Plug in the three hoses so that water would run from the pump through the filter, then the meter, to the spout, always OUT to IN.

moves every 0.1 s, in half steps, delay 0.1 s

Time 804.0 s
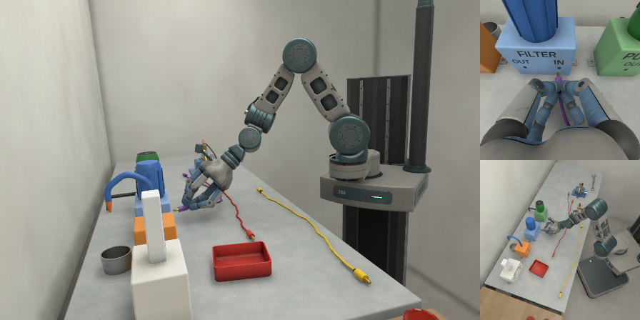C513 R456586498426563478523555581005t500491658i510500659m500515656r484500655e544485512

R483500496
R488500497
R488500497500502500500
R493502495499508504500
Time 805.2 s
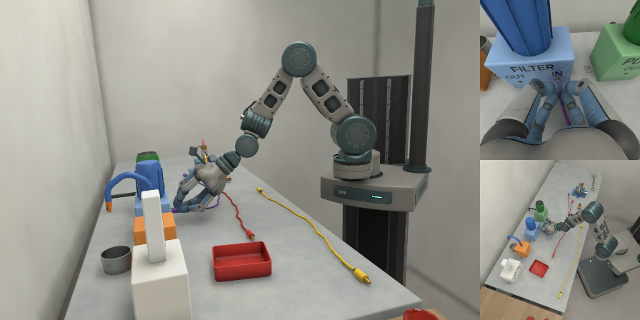C513 R450586496421560485528557577006t500491658i510500659m500516656r483500655e541488507

R459500489
R479506495t500508496i489500494m500493497r508500497
Rt500508496i488500494m500492497r509500497
Rt500509495i487500493m500491496r510500496
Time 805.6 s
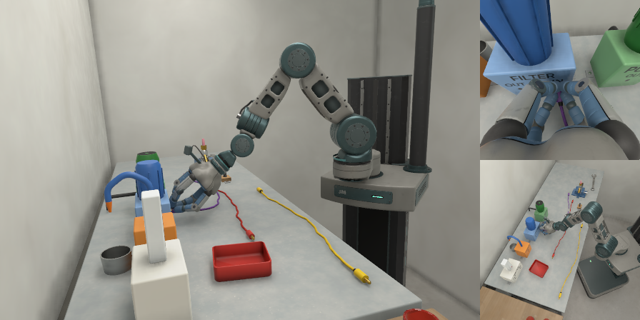C513 R447585495421560485528557577004t500492658i510500658m500514656r482500656e540489507

R482504495t500510495i486500492m500489495r511500495
R491506499t500511494i485500491m500488494r512500494
R502506501t500512494i484500491m500487494r514500494
R511506502t500512493i482500489m500486492r515500493
R518506505t500513493i481500489m500485492r516500493
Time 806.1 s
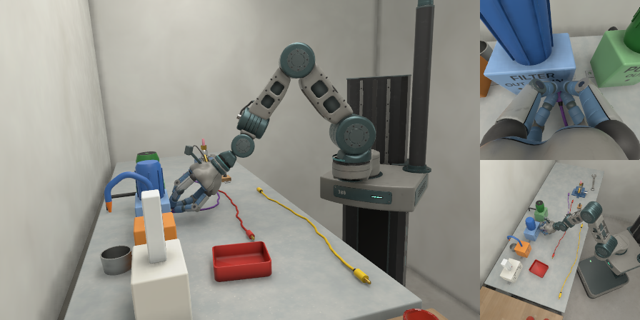C513 R448585495420558484527557577003t500492658i510500658m500514656r481500656e541488507

R518506505t500514492i480500488m500484491r517500491
R518508505i479500487m500483490r519500490
R515508503t500515491i478500486m500483490r520500489
Rt500516491i476500485m500483490r521500488
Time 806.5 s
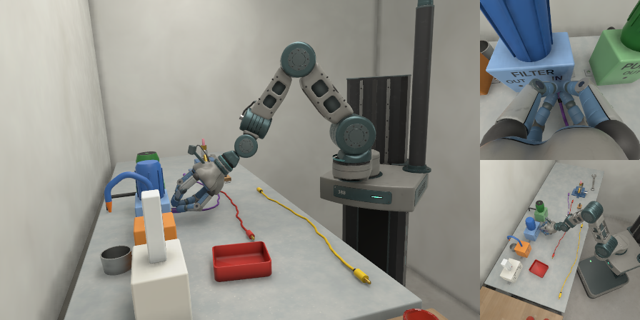C513 R450585496420558484527558577000t500492658i510500658m500509654r482500657e542488508

Rt500516490i475500484m500485491r521500488
Rt500511494i482500490m500495497r509500495
Rt500504498i492500496m500504502r499500500
Rt500503498i495500497m500506503r497500501
Rt500503498
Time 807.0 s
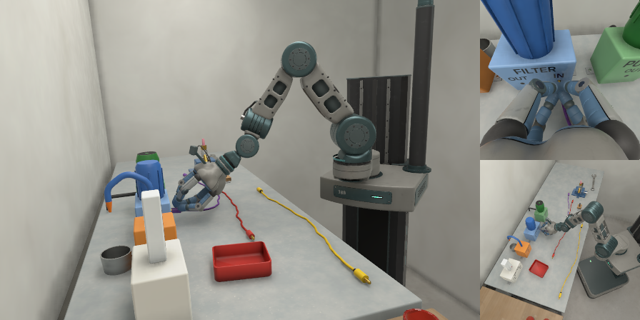C513 R450586495420558484527558577000t500491658i511500659m500507653r485500655e542488508

R502504504t500486499i512500499m500517505r494500502
R503502502m500520506
R505498503m500521506
R504492501
